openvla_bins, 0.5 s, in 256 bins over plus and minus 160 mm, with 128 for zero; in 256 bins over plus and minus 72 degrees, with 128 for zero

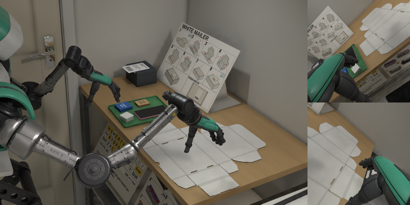R 159 139 1563, -2 87 49, 85 -25 47, 96, tips 15 -12 123, 21 106 124, 4 106 125, -13 107 122, -28 104 102. L -193 -3 1792, -3 88 48, -91 17 -38, 96, tips 15 12 123, 21 -106 124, 4 -106 125, -13 -107 122, -28 -104 102. Base. Camera 1834, 2 -88 -48

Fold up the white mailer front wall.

127 127 129 128 128 128 255 128 128 128 128 128 128 128 128 128 128 128 128 128 128 128 128 128 129 128 128 128 255 128 128 128 128 128 128 128 128 128 128 128 128 128 128 128 123 112 127
